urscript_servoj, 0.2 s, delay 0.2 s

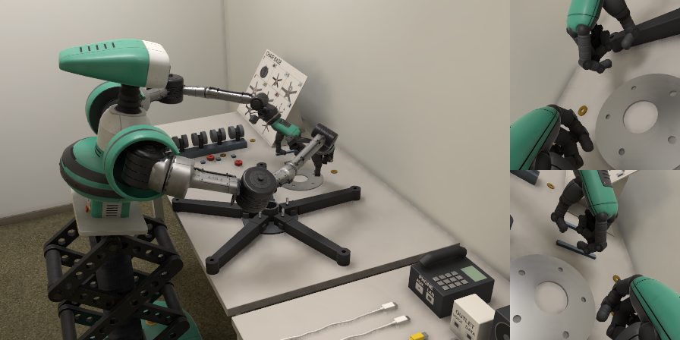R joints 82 21 -61 62 86 -63 -35, 666 -23 61, 3 9 -100, 42 90 9, 17, tips 17 24 107, 17 70 108, 6 44 75, -10 40 66, -22 39 60. L joints 95 47 -89 86 89 -44 -7, 643 137 49, 7 -5 -100, -71 70 -9, 17, tips 17 -25 107, 17 -69 107, 6 -44 74, -10 -40 66, -22 -39 60. Torso joints 165. Base. Camera -110 -1543 954, 31 83 -46, 93 -36 -3
servoj([1.4388, 0.3669, -1.0568, 1.0896, 1.4967, -1.1007, -0.6076]) # right
rq_move(209) # right
set_thumb([0.017, 0.024, 0.107]) # right
set_index([0.017, 0.070, 0.108]) # right
set_middle([0.006, 0.044, 0.075]) # right
set_ring([-0.010, 0.040, 0.066]) # right
set_little([-0.022, 0.039, 0.060]) # right
servoj([1.6638, 0.8233, -1.5457, 1.5055, 1.5601, -0.7595, -0.1297]) # left
rq_move(211) # left
set_thumb([0.017, -0.025, 0.107]) # left
set_index([0.017, -0.069, 0.107]) # left
set_middle([0.006, -0.044, 0.074]) # left
set_ring([-0.010, -0.040, 0.066]) # left
set_little([-0.022, -0.039, 0.060]) # left
set_torso([0.165])
set_base([0.000, 0.000, 0.0000])

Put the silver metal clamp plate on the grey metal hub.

servoj([1.4279, 0.3649, -1.0567, 1.0844, 1.4933, -1.0869, -0.6165]) # right
set_index([0.017, 0.069, 0.108]) # right
set_middle([0.006, 0.044, 0.074]) # right
set_ring([-0.010, 0.040, 0.067]) # right
set_little([-0.021, 0.039, 0.060]) # right
servoj([1.6624, 0.8260, -1.5454, 1.5071, 1.5606, -0.7587, -0.1312]) # left
rq_move(210) # left
set_thumb([0.018, -0.024, 0.106]) # left
set_index([0.017, -0.069, 0.108]) # left
set_ring([-0.009, -0.040, 0.066]) # left
set_little([-0.021, -0.039, 0.060]) # left
